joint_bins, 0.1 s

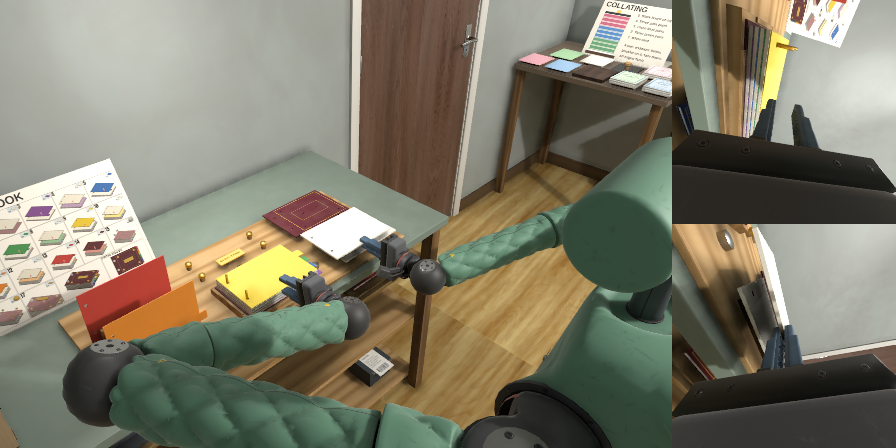R joints 57 61 -84 125 -32 -65 11, 766 -262 868, 100 2 0, 0 0 100, 4. L joints 91 31 -115 125 -3 -92 21, 748 24 901, 98 0 -17, 17 0 98, 24. Torso joints 582. Base. Camera -31 616 1733, 59 -57 -56, -70 -72 -1

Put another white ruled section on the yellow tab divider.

133 121 126 128 132 124 123 0 138 137 131 132 151 139 121 55 126 128 128 128
